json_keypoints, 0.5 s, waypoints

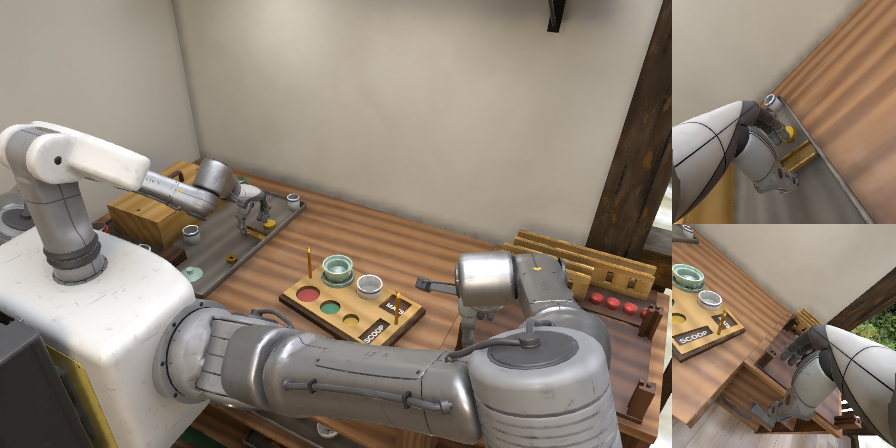R 446 -442 176, 0 0 -100, 100 9 0, 70, tips 12 8 134, 25 94 136, 6 94 135, -11 94 131. L 665 220 50, 3 9 -100, -100 8 -3, 55, tips 13 -16 134, 25 -87 136, 6 -86 136, -11 -43 71. Base. Camera -247 -572 866, 71 41 -57, 49 -87 -2
{"right": {"points": [446.0, -442.0, 296.2, 401.6, -446.2, 176.1, 490.9, -437.8, 176.3], "thumb": [11.6, 7.9, 133.9], "index": [24.7, 94.1, 135.7], "middle": [6.4, 93.5, 135.3], "ring": [-11.3, 94.2, 131.3]}, "left": {"points": [660.5, 209.0, 169.9, 627.4, 223.2, 49.5, 701.7, 217.0, 51.4], "thumb": [12.8, -15.5, 134.0], "index": [25.5, -86.9, 135.7], "middle": [6.5, -85.7, 135.6], "ring": [-10.6, -43.2, 71.3]}, "base": [0.0, 0.0, 0.000]}

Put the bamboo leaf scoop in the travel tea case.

{"right": {"points": [446.8, -442.4, 295.9, 401.2, -446.6, 176.1, 491.3, -438.1, 175.7], "thumb": [12.0, 8.1, 133.9], "index": [24.7, 93.7, 135.2], "middle": [6.5, 93.5, 135.3], "ring": [-11.3, 94.4, 131.3]}, "left": {"points": [660.4, 209.0, 159.9, 636.2, 222.5, 39.7, 692.9, 217.7, 41.2], "thumb": [13.9, -26.5, 133.3], "index": [25.5, -76.8, 134.7], "middle": [6.5, -75.6, 134.6], "ring": [-10.7, -43.3, 70.4]}, "base": [0.2, 0.0, 0.000]}
